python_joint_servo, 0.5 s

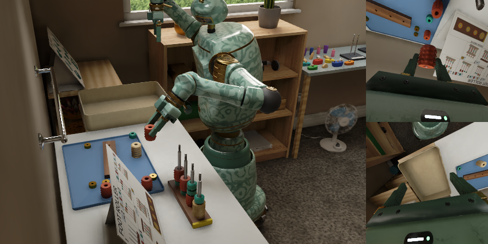R joints 143 31 -82 110 -93 129 -140, 351 -101 411, 1 0 -100, -1 100 0, 110. L joints 107 109 -81 124 97 -75 52, 441 525 251, 65 14 -74, -21 98 -1, 42. Torso joints 232. Base. Camera 522 1743 933, -14 -87 -47, -99 16 1
right.servo_j([2.502, 0.535, -1.438, 1.914, -1.625, 2.248, -2.450])
right.gripper.move(0.110)
left.servo_j([1.863, 1.901, -1.421, 2.170, 1.690, -1.317, 0.915])
left.gripper.move(0.042)
torso.move(0.232)
base.move(0.000, 0.000, 0.000)

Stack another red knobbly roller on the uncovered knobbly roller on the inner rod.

right.servo_j([2.506, 0.534, -1.439, 1.911, -1.625, 2.250, -2.452])
left.servo_j([1.936, 2.198, -1.438, 2.106, 1.897, -1.299, 0.501])
left.gripper.move(0.032)
torso.move(0.231)
